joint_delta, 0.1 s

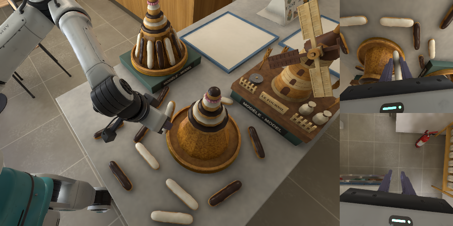R joints 140 43 -122 81 -72 101 88, 503 -364 314, 13 -22 -97, -87 -50 0, 32. L joints 118 47 -117 116 -100 82 -63, 489 268 116, 33 25 -91, -75 66 -9, 24. Torso joints 375. Base. Camera 514 -5 608, -1 54 -84, 100 -5 -5

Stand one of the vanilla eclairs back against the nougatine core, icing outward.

L503531492561427457385497 B500500500
